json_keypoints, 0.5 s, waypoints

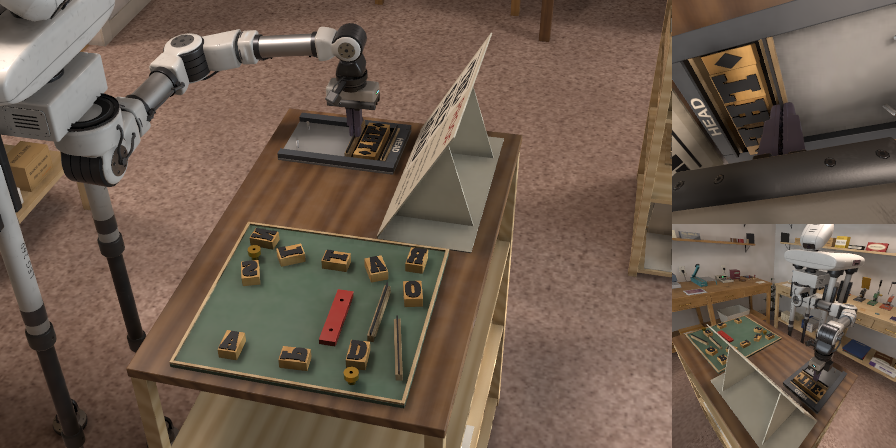R 645 426 42, 1 3 -100, -100 0 -1, 2. Base. Camera 1180 -1363 1226, -25 75 -61, 96 28 -5
{"arm": {"points": [642.9, 423.0, 162.4, 655.5, 426.1, 42.6, 633.6, 426.1, 42.4]}, "base": [0.0, 0.0, 0.000]}

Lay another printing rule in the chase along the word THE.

{"arm": {"points": [643.1, 427.8, 154.6, 654.8, 427.5, 34.7, 634.8, 427.5, 34.4]}}
